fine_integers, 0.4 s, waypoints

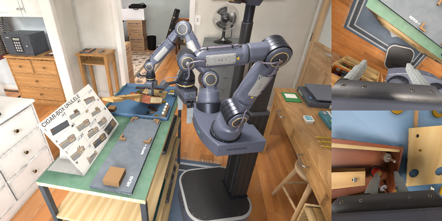R 401 -347 917, -1 -3 -100, -34 -94 3, 36. L 307 296 1145, 0 0 -100, 13 -99 0, 99. Base. Camera 480 1031 1606, -11 -85 -51, -99 14 -2
40135,-34724,91724,30693,-5360,-9,3573,30680,29591,114489,31320,2080,6,9900,0,0,0

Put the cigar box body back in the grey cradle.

39993,-34396,90102,30982,-5408,67,3541,32659,19916,112713,30780,-6260,28,8100,-6,4,-7
